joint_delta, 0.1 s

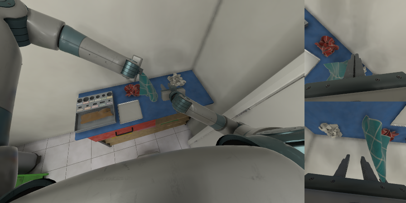R joints 13 36 -43 135 -13 -79 56, 568 -202 1046, 86 1 -50, 0 100 2, 39. L joints 104 8 -128 110 34 -61 6, 684 -42 1120, 72 -18 -67, 52 -48 70, 2. Torso joints 899. Base. Head -12 58. Camera 122 -16 1610, 51 -11 -85, -21 -98 0

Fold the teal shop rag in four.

R499500500499499501501500 L498501501500499500492498 T501 B500500500
